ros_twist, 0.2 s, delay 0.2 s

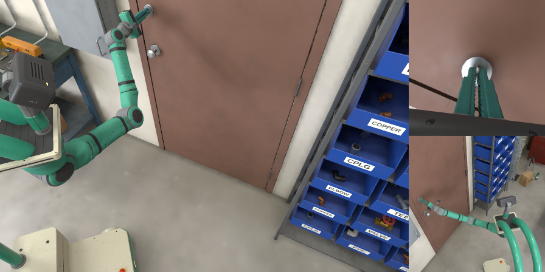R 567 787 1320, 70 71 0, 23 -23 -94, 6. Camera 390 -704 2091, 20 60 -78, 95 -32 -1

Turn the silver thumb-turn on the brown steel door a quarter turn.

twist: {linear: {x: -0.002, y: -0.004, z: -0.004}, angular: {x: 0.27, y: 0.26, z: 0.00}}
gripper: {position: 0.000}
